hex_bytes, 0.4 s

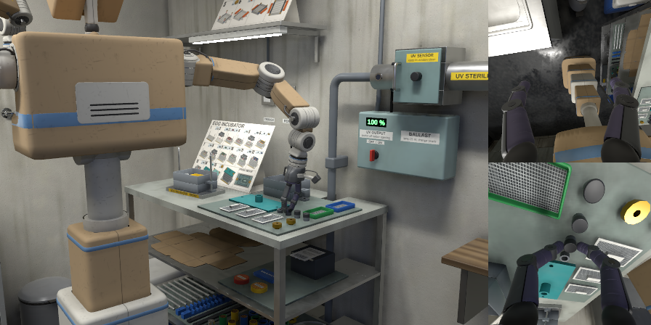R 146 424 1499, -15 98 11, -58 0 -82, 19, tips 0 -17 146, 0 19 147. L -745 60 1550, 0 100 1, 82 0 58, 126, tips 0 75 146, 0 -74 147. Base. Camera 458, 0 18 98, 100 1 0

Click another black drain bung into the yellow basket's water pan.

7DA80876F800800800FE48008A77BF800708792800800800800800800000800800800800800800800800800
